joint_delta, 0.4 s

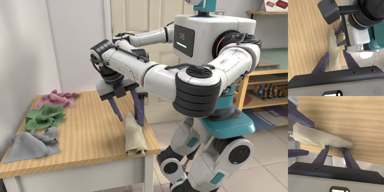R joints 79 11 -90 109 -101 85 98, 329 48 819, 0 10 -99, 1 -99 -10, 60. L joints 84 43 -81 103 109 -91 -26, 378 124 896, -30 -25 -92, -95 -1 31, 60. Torso joints 305. Base. Camera 470 790 1270, -19 -89 -41, -98 21 0

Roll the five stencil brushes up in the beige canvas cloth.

R496493496487500497495499 L500500500499500500499500 B500500500
